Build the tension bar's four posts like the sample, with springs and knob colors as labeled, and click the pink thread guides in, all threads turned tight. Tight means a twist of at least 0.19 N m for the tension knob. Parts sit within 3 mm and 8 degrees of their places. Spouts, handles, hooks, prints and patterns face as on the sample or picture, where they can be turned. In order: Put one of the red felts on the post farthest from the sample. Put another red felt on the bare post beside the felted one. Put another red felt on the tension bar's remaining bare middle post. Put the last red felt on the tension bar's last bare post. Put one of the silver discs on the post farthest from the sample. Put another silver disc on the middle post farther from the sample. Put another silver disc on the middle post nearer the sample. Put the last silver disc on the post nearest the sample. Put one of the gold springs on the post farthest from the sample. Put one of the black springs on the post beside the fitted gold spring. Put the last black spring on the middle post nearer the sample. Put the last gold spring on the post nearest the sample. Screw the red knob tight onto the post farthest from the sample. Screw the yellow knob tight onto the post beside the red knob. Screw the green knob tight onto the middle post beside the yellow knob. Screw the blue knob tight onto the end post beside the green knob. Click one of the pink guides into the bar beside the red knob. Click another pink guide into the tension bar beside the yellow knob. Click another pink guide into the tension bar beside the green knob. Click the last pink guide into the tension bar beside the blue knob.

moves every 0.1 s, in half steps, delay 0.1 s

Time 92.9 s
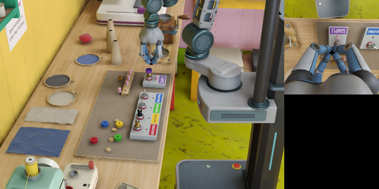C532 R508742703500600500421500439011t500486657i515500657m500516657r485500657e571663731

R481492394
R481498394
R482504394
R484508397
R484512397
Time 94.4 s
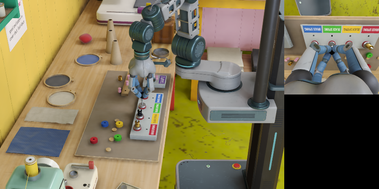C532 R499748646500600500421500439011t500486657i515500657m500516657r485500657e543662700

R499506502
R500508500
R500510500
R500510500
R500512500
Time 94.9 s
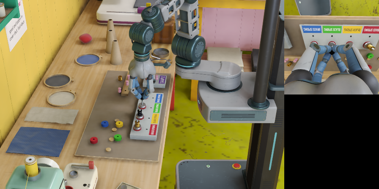C532 R499750646500600500421500439011t500486657i515500657m500516657r485500657e542662699

R500512500
R500510500
R500510500
R500510500
R500510500
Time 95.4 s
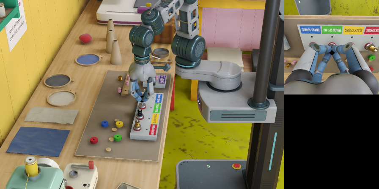C532 R499753646500600500421500439011t500486657i515500657m500516657r485500657e541663699

R500510500
R500512500
R500512500
R500508500
R500504500
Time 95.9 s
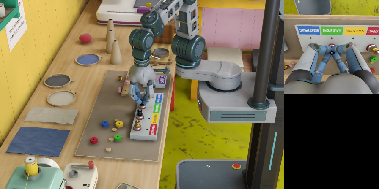C532 R499756646500600500421500439011t500486657i515500657m500516657r485500657e541663698

hold
hold
R500500500500502500500t500507497i488501494m500486492r513501493
Rt500503499i495500498m500494497r506500497
R500498500t500499500i501500500m500501500r499500500
R500496500t500498500i503500500m500503500r497500500
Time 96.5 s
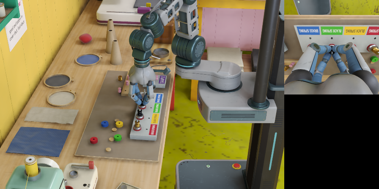C532 R499756646500600500421500439012t500486657i516500657m500517657r485500657e541663698

R500492500t500496500i504500500m500504500r496500500
R499484502t500491500i508500500m500507500r492500500
R497464510i506500500
R491446522t500498500i500500501m500499500r499500500
R480440550i498500500m500497500
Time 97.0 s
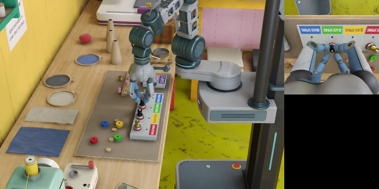C532 R498750647500600500421500439028t500477657i523500657m500524657r477500657e543662701

R470446579
R462464597i499500500
R459480605
R459494607
R459500607
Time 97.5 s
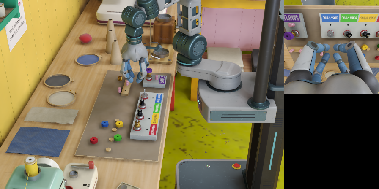C532 R489740670500600500421500439023t500479657i521500657m500521657r479500657e547662712

R459506607
R457512604e491502531
R457516604
R460518603
R467516586
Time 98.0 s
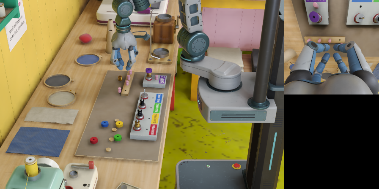C532 R478743698501600500421500439023t500479657i521500657m500521657r479500657e545663719

R474514563
R487508536
hold
hold
hold
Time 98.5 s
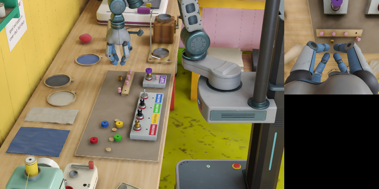C532 R474745710500600500421500439023t500479657i521500657m500521657r479500657e543663721

hold
R498530499
R498560499
R498578499
R501578498
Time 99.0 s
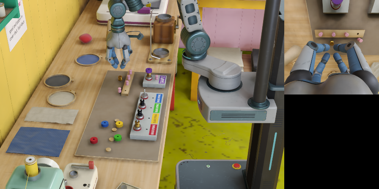C532 R473753709500600500421500439023t500479657i521500657m500521657r479500657e539664721

R501564498
R500542500t500504500i495500500m500496500r504500500
R500518500500498500500
Rt500504500i495500500m500495500r504500500
R500500500499498502500t500504500i495500500m500495500r504500500
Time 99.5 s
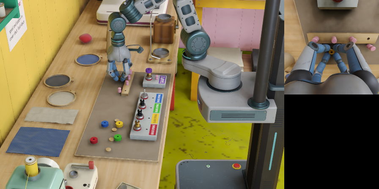C532 R474765709501600500421501439016t500482657i517500658m500518657r482500657e535665720

Rt500505500i495500500m500495500r504500500
Rt500502499i496500498m500497498r503500498
Rt500505496i490500494m500491494r509500495
Rt500508495i485500491m500485491r514500492
R501488498t500509495r514500492
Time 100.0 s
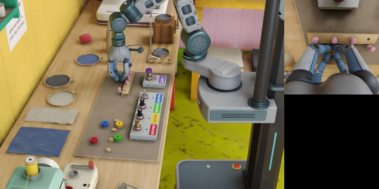C532 R473765709500600500421500438012t500484657i515500657m500515657r484500657e536665720

R504466493
R514448475t500508496
R530438449501500498500
R546442426
R554454412
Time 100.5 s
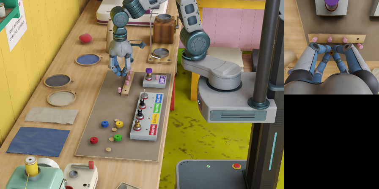C532 R478754702500600500421500438011t500485656i515500657m500515657r485500656e544663719

R556468406
R557478404
R559484403499502497500
R559490403
R554500414
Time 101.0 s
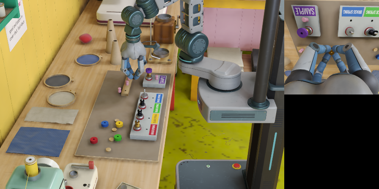C532 R493747677500600500421500439011t500485656i515500657m500515657r485500656e551662715

R543508429
R527510454
R512504481
hold
R499500502
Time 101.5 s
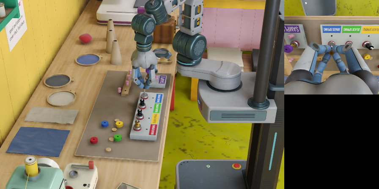C532 R501748664501600500421501439011t500485656i515500657m500515657r485500656e550662712

hold
hold
hold
R500502500
R498506499
R498510499
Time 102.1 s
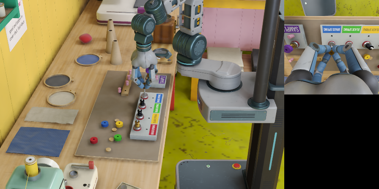C532 R501749664501600500421501439011t500485656i515500657m500515657r485500656e550662712

R500512500
R502512501
R500510500
R500510500
R500510500
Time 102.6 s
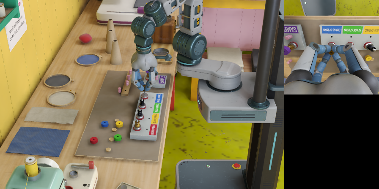C532 R501752664501600500421501439011t500485656i515500657m500515657r485500656e549662711

R500510500
R500510500
R500512500
R500512500
R500510500
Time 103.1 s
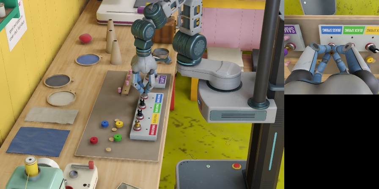C532 R501755664501600500421501439011t500485656i515500657m500515657r485500656e548662710

R500510500
R500508500
hold
hold
hold
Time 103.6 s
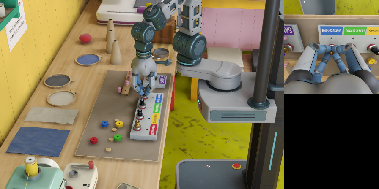C532 R501757664501600500421501439011t500485656i515500657m500515657r485500656e548662710

R500500500500502500500t500504498i492500496m500493497r507500497
Rt500501500i500500501m500501500r499500500
Rt500498500i502500500m500502500r498500500
R500498500t500496500i504500500m500504500r496500500
R500492500t500493500i508500499m500507500r493500500
R500482500t500497500i504500499m500502500r498500500
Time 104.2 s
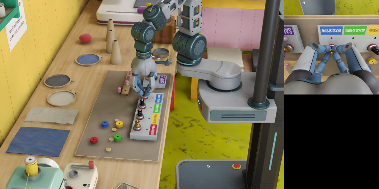C532 R501756664501600500420501440018t500482657i518500658m500518657r481500657e548662710

R500464500499498502500t500493500i508500500m500507500r493500500
R497448495501496503500m500506500
R481448473501484503500
R460460446500470500500t500498500
R448478425501456498500t500499501r499500501
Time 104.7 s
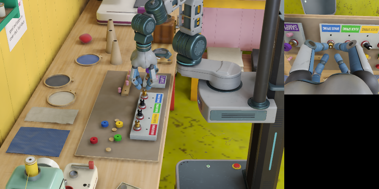C532 R498746660499600500426499433034t500474657i526500658m500526657r474500657e547662708

R442492415500446500500e436514428
R439500412499440502500e435520426
R437502413499440502500
R437502412499440502500
R440504410499440502500
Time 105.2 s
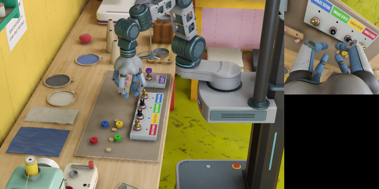C532 R483744638500600500467500406035t500473658i527500658m500527657r473500658e530667687

R439506412499440502500
R437506413499440502500
R437506412497438501500
R439506412497440501500
R442506417499444502500
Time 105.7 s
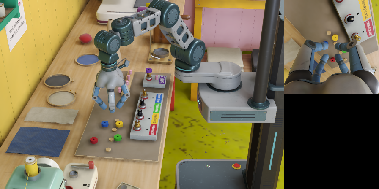C532 R466745615501600500523500403035t500473658i527500658m500527657r473500658e515679664

R444506422499446502500
R452506431499452502500e458578418
R459504443497458501500e470576422
R476502463497474501500e481554446
R490502484499490502500e490520478
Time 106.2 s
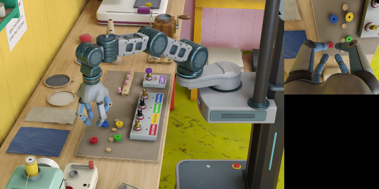C532 R454746597501600500562499421035t500473658i527500658m500527657r473500658e506698643

R496500501
hold
hold
R498530499
R498560499
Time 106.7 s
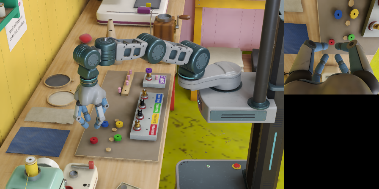C532 R453747596500600500563500422035t500473658i527500658m500527657r473500658e506698644

R498578499e500496513
R498578499e501494509
R501562498
R500540500t500505500i495500500m500496500r506500500
R499518502500498500500
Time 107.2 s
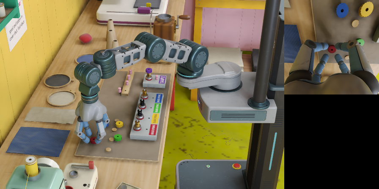C532 R453765596500600500563500422035t500473658i527500658m500527657r473500658e506698646

Rt500506500i495500500m500496500r506500500
R500500500500498500500t500506500i495500500m500496500r506500500
Rt500506500i495500500m500496501r506500500
Rt500501499i499500499m500495500r502500499
Rt500505497i493500496m500494497r509500496
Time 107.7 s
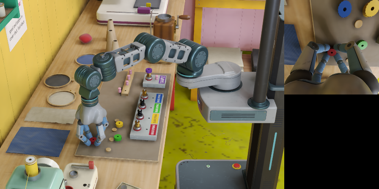C532 R453766596500600500564500423023t500480659i521500658m500522658r479500659e506698646

Rt500509495i486500493m500487493r515500492
R508492502500486500500t500513493i480500490m500482490r520500489
R519476506500462500500i481500491
R541458515500436500500t500512494i482500491m500483491
R568452525500414500500
